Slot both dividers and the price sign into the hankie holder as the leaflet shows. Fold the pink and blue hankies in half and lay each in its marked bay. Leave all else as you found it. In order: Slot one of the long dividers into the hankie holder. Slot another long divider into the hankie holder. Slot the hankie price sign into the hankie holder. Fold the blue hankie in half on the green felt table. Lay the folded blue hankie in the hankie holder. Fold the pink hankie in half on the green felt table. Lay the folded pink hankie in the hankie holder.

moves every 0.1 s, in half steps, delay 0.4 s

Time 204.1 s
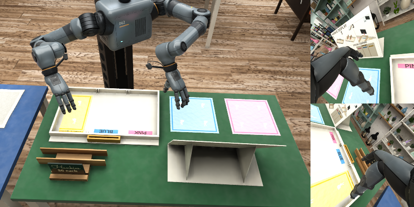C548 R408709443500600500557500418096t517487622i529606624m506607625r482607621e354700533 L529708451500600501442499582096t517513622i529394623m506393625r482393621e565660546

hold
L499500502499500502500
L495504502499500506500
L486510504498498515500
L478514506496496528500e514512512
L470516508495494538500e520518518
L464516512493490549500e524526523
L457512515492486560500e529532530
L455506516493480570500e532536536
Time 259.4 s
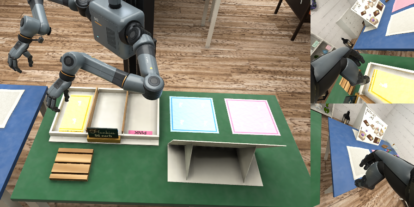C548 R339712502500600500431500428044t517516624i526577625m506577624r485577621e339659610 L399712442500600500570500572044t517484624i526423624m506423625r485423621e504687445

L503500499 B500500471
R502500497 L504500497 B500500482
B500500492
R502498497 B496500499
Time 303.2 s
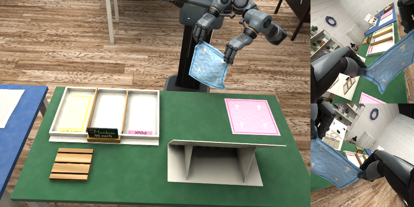C548 R567681530481597482431474433000t517539625i524553625m506553626r487548621e503636576 L594680491482598489581521555000t515461625i524449625m506449626r487453621e679687558

hold
hold
hold
hold
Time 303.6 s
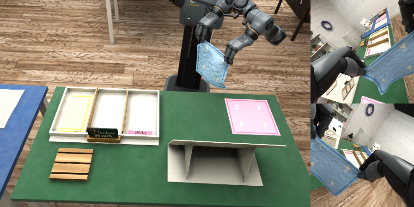C548 R569681531480597483426474437000t517539625i524553625m506553626r487548621e510629577 L594680491482598490584521549000t515461625i524449625m506449626r487453621e679687558

hold
hold
hold
hold
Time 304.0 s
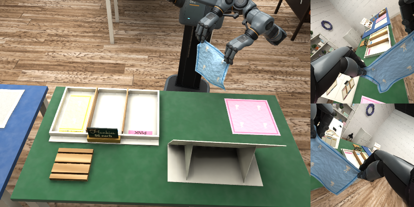C548 R569681531480597483427474437000t517539625i524553625m506553626r487548621e510630577 L594680491482598490584521549000t515461625i524449625m506449626r487453621e679687558

hold
hold
hold
B505500495
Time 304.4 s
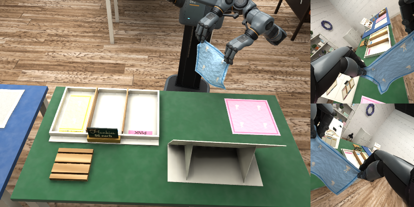C548 R569681531480597483427474437000t517539625i524553625m506553626r487548621e510630577 L594680491482598490584521549000t515461625i524449625m506449626r487453621e679687558

B515500485
B526499473
R493504492 B536499463
L491506491 B545498455
B552498449
B557497442
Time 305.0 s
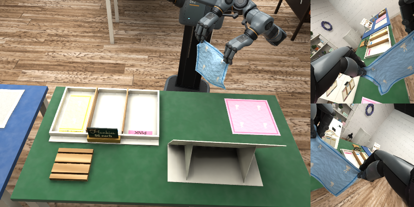C548 R568681531480596483426474438000t517539625i524553625m506552626r487548621e508630575 L593680490482598489585521549000t515461625i524449625m506449626r487453621e677687554

R497500501 B562496439
B565496435
B566496436
L496500500 B565496438
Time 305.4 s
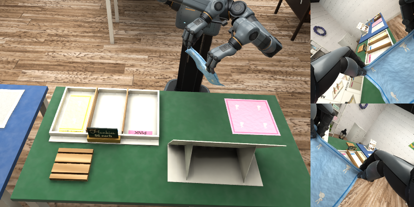C548 R547681515478597486418474448000t517539625i524553625m506552626r487548621e495630569 L566680471480598492591521537000t515461625i524449625m506449626r487453621e659687525

B562496440
B557497445
L503498504 B551497451
B544498458
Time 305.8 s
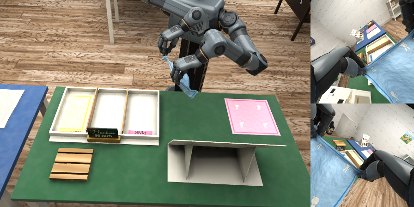C548 R514681499476597491410474465000t517540624i524553625m506551625r487548621e473630562 L525681452479598496596521519000t514461625i524449625m506449626r487453621e627687488

B535498466
B525499477
L507496504 B514499488
R508496502 L510494503
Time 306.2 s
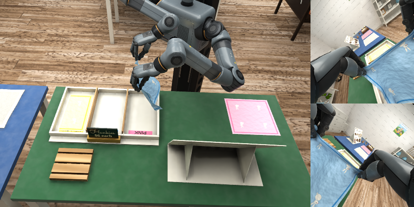C548 R483681489475597495405474481000t517540624i524553625m506551625r487548621e453630558 L485681441479598500598521502000t514461625i524450625m506449626r487453621e591687459

hold
hold
hold
hold
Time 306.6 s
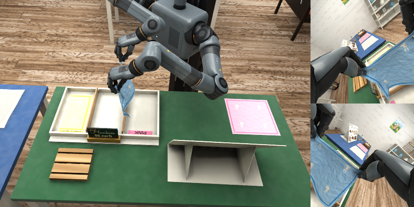C548 R467682487475597497404475488000t517540624i524553625m506551625r487548621e444630558 L466681439480598502598520494000t514461625i524450625m506448626r487453621e574687448

hold
hold
hold
hold
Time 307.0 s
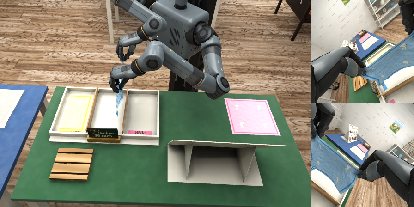C548 R469681487474597497404474488000t517540624i524553625m506551625r487548621e444630557 L468680439479598501598521495000t514461625i524450625m506449626r487453621e575687448

hold
hold
hold
hold
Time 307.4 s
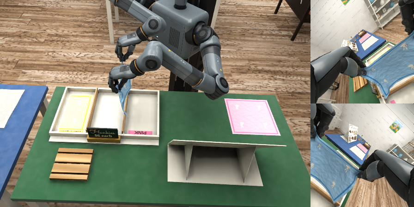C548 R469681487474597497404474488000t517540624i524553625m506551625r487548621e444630558 L467680439479598501598521494000t514461625i524450625m506449626r487453621e574687448

hold
hold
hold
hold
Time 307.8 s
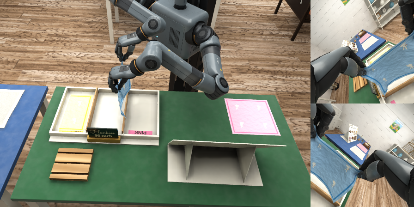C548 R468681487474597497404474488000t517540624i524553625m506551625r487548621e444630558 L467680439479598501598521494000t514461625i524450625m506449626r487453621e574687448

hold
hold
hold
R495506502e500496504 L493508501
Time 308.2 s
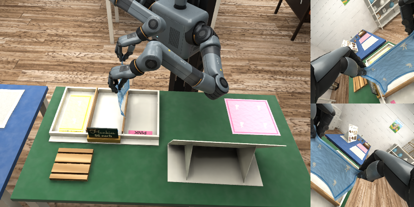C548 R468681487474597497404474488000t517540624i524553625m506551625r487548621e444630558 L467680439479598501598521494000t514461625i524450625m506449626r487453621e574687448

R488512500e501492507 L488514500
R484514500e501490510 L484518500
R484512500e502490508 L484518500
R486512501500502500500e502490508 L484516500500502500500
R488512500e503490506 L486516501
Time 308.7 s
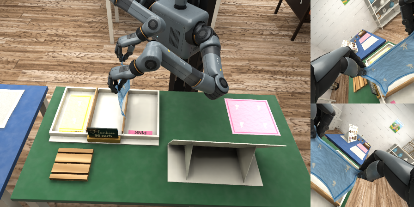C548 R468682487474597497404474488000t517540624i524553625m506551625r487548621e444629558 L466681439479598501598521494000t514461625i524450625m506449626r487453621e574687448

R486514501e501490507 L486518501
R486516501e503490506 L486520501
R491530500e509490500 L490534501
R496546500e515488494 L493548501
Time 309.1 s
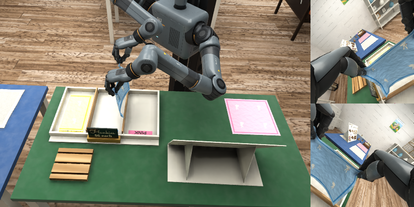C548 R464685487474597497404474489000t517540624i524553625m506551625r487548621e444627560 L463685439479598502598521494000t514461625i524450625m506449626r487453621e572689449

R491554500e517484494 L489554499
R481556501e509492496 L481554501
R462554502500500496500e489510503 L465554501498500499500
R449554501500500491500e471524511 L451556502497500496500
